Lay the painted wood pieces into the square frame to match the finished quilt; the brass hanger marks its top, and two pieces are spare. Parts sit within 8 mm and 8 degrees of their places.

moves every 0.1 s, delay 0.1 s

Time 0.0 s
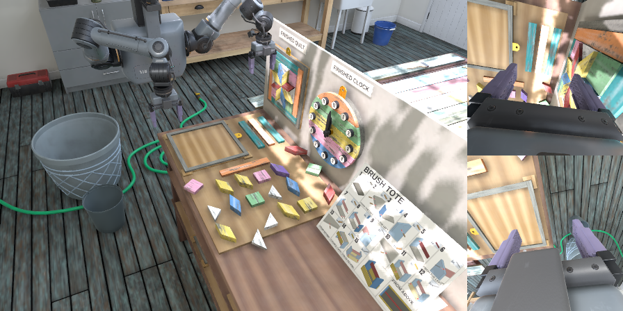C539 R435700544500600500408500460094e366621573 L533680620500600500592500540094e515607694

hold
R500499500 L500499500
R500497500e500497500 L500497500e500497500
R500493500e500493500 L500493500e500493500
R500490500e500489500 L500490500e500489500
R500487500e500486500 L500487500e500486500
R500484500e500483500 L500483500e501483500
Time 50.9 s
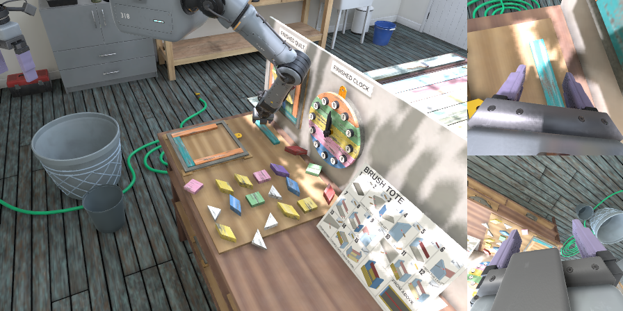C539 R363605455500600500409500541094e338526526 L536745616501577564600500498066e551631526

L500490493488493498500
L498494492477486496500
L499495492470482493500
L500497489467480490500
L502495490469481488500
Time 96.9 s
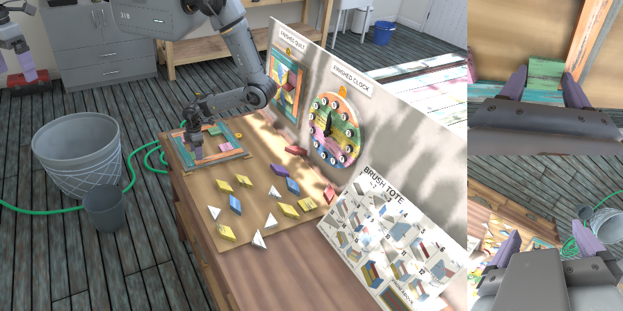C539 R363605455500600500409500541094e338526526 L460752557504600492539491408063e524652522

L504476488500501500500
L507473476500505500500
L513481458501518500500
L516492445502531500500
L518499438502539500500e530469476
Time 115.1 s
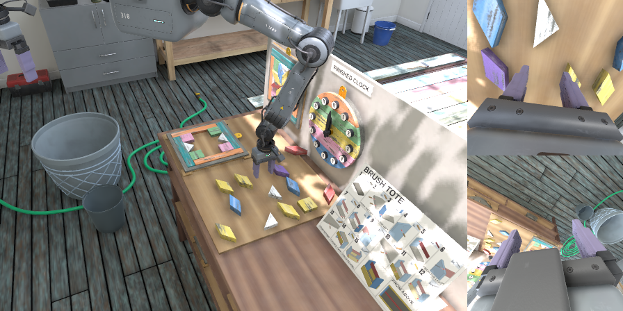C539 R363605455500600500409500541094e338526526 L534744510500600500408500460056e560602499

L518502469500500500500
L513501480
L508500487
L504500493
hold
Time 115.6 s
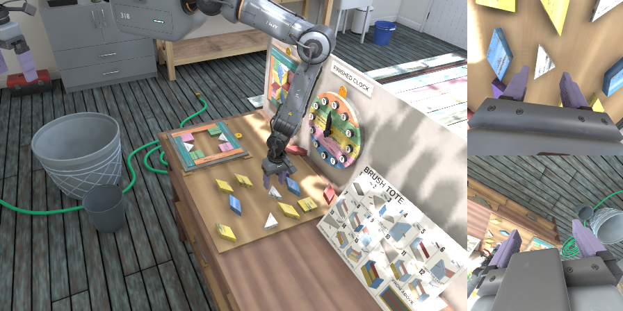C539 R363605455500600500409500541094e338526526 L540744499500600500408500460056e560600498

hold
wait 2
L499501501
L499501501
hold
hold
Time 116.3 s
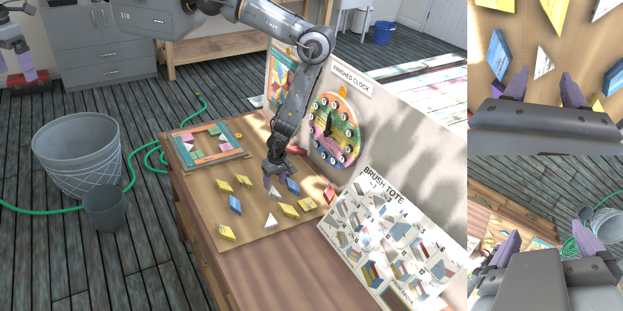C539 R363605455500600500409500541094e338526526 L540744500500600500408500460056e560601498

L500507500
L500515499e494513497
L500519499
L500519499
L500516501
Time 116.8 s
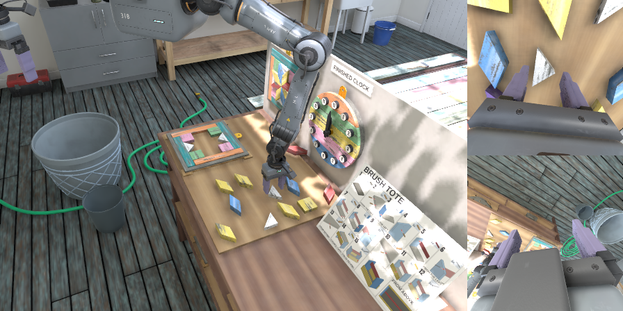C539 R363605455500600500409500541094e338526526 L540752500500600500408500460056e557608497

L500511500
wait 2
L500500500500500500472
hold
L500501500
hold
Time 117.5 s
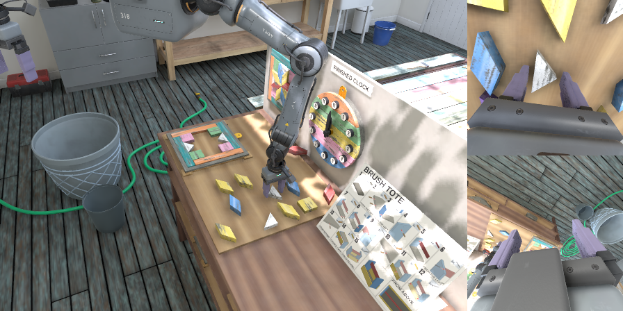C539 R363605455500600500409500541094e338526526 L540755500500600500408500460055e556611498

hold
hold
hold
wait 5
L500493500
L500486500
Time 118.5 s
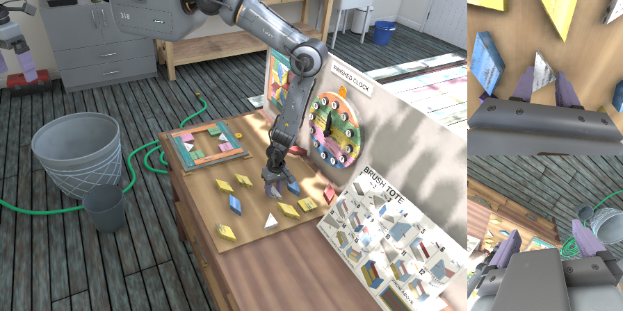C539 R363605455500600500409500541094e338526526 L540755500500600500408500460039e556609498

L498476502
L493468508500499500500
L482469523500495500500
L470477538500489500500
L460488549500481500500
